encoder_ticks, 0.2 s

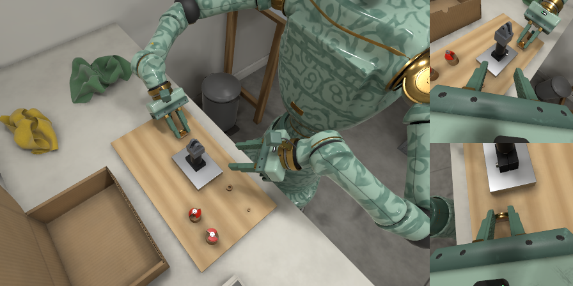R joints 81 40 -74 85 -94 79 -82, 553 -110 36, -5 65 -76, 100 9 1, 25. L joints 56 46 -41 129 -139 75 -9, 503 94 138, 49 -66 -57, -80 -60 0, 50. Torso joints 259. Base. Camera 729 306 697, -31 -42 -85, -83 56 2
2969,2503,1204,3017,973,2952,1120,25,2683,2575,1586,3516,469,2897,1949,50,259,0,0,2048

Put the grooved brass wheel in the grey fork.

2980,2503,1206,3022,974,2961,1127,19,2683,2575,1586,3516,469,2897,1949,50,259,0,0,2048
